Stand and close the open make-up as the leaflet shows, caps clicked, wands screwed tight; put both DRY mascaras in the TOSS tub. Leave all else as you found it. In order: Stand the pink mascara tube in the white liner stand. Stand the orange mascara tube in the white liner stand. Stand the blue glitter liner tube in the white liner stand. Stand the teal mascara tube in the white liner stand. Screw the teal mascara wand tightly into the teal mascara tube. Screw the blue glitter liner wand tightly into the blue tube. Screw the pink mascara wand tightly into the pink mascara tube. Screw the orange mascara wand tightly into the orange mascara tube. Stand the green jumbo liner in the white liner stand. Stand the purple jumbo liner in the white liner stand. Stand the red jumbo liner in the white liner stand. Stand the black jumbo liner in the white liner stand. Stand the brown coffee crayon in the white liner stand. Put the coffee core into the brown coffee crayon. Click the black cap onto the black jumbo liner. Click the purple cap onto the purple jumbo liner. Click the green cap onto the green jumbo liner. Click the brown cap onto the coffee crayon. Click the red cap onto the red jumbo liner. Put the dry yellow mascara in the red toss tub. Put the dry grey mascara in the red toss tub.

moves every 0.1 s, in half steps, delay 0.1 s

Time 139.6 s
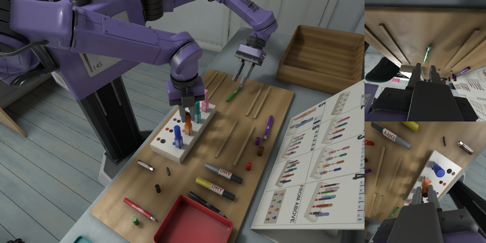C548 R492623364500600500401500487017e419533340 L540636420459577451576500435024e518581516

hold
hold
R500500500
R500500500500502500513
hold
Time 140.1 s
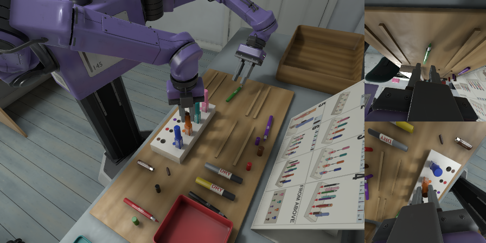C548 R492623363500600500400500492016e419533341 L540636420459577451576500435024e518581516

hold
hold
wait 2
R500478500
R500458500
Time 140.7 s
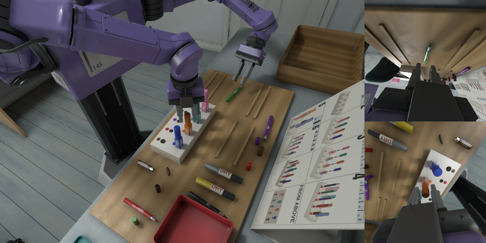C548 R492623363500600500400500493029e419532342 L540636420459577451576500435024e518581516

R500442500
R499444501
R499460499
hold
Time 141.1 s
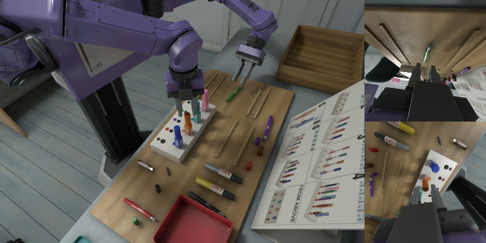C548 R492614364500600500400500493029e416529343 L540636420459577451576500435024e518581516

hold
hold
hold
L500520500
